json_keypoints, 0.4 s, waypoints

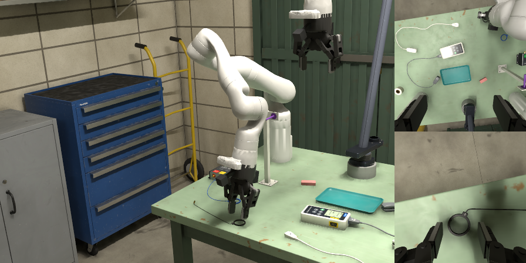R 563 -84 47, 21 -1 -98, -7 -100 0, 49. L 371 60 460, 0 0 -100, 0 -100 0, 85. Camera 1522 848 714, -63 -72 -30, -74 67 -6
{"right": {"points": [538.6, -82.4, 164.1, 565.9, -49.8, 46.7, 561.0, -118.4, 46.7]}, "left": {"points": [371.4, 59.9, 580.2, 371.4, 7.1, 460.2, 371.4, 112.5, 460.2]}}

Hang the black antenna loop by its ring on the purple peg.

{"right": {"points": [542.1, -80.8, 142.5, 569.4, -48.2, 25.1, 564.5, -116.8, 25.1]}}
